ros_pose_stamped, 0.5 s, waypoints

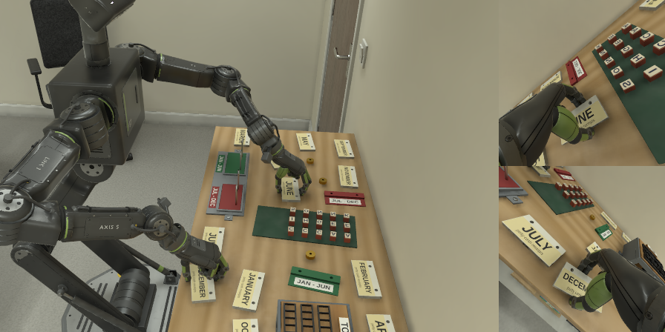R 340 -381 14, 0 1 -100, 98 19 0, 52, tips 14 8 124, 24 75 125, 6 74 124, -10 43 56, -22 42 51. L 571 -8 14, 0 0 -100, -100 0 0, 51, tips 15 -13 125, 24 -79 125, 6 -79 125, -10 -42 57, -22 -41 52. Base. Camera 447 -1197 880, -1 84 -55, 100 3 3
right_pose: {position: {x: 0.3396, y: -0.3813, z: 0.0136}, orientation: {x: -0.636, y: -0.771, z: -0.003, w: 0.002}}
right_gripper: {position: 0.0518}
right_thumb: {thumb_x: 0.0139, thumb_y: 0.0076, thumb_z: 0.1240}
right_index: {index_x: 0.0236, index_y: 0.0746, index_z: 0.1246}
right_middle: {middle_x: 0.0060, middle_y: 0.0742, middle_z: 0.1244}
right_ring: {ring_x: -0.0105, ring_y: 0.0430, ring_z: 0.0559}
right_little: {little_x: -0.0220, little_y: 0.0420, little_z: 0.0513}
left_pose: {position: {x: 0.5708, y: -0.0077, z: 0.0144}, orientation: {x: 0.708, y: -0.706, z: 0.001, w: 0.001}}
left_gripper: {position: 0.0513}
left_thumb: {thumb_x: 0.0154, thumb_y: -0.0126, thumb_z: 0.1245}
left_index: {index_x: 0.0239, index_y: -0.0792, index_z: 0.1253}
left_middle: {middle_x: 0.0059, middle_y: -0.0786, middle_z: 0.1251}
left_ring: {ring_x: -0.0104, ring_y: -0.0416, ring_z: 0.0568}
left_little: {little_x: -0.0218, little_y: -0.0410, little_z: 0.0515}
base: {forward: 0.0000, left: 0.0000, turn_left: 0.000}

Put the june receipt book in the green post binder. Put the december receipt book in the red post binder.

right_pose: {position: {x: 0.3371, y: -0.3833, z: 0.0020}, orientation: {x: -0.637, y: -0.771, z: -0.003, w: 0.002}}
right_gripper: {position: 0.0373}
right_thumb: {thumb_x: 0.0159, thumb_y: 0.0264, thumb_z: 0.1230}
right_index: {index_x: 0.0232, index_y: 0.0692, index_z: 0.1246}
right_middle: {middle_x: 0.0059, middle_y: 0.0683, middle_z: 0.1232}
right_ring: {ring_x: -0.0107, ring_y: 0.0434, ring_z: 0.0556}
right_little: {little_x: -0.0213, little_y: 0.0411, little_z: 0.0519}
left_pose: {position: {x: 0.5559, y: 0.0035, z: 0.0863}, orientation: {x: 0.709, y: -0.706, z: -0.001, w: 0.000}}
left_gripper: {position: 0.0367}
left_thumb: {thumb_x: 0.0160, thumb_y: -0.0269, thumb_z: 0.1229}
left_index: {index_x: 0.0233, index_y: -0.0740, index_z: 0.1244}
left_middle: {middle_x: 0.0057, middle_y: -0.0705, middle_z: 0.1233}
left_ring: {ring_x: -0.0106, ring_y: -0.0418, ring_z: 0.0567}
left_little: {little_x: -0.0215, little_y: -0.0414, little_z: 0.0510}
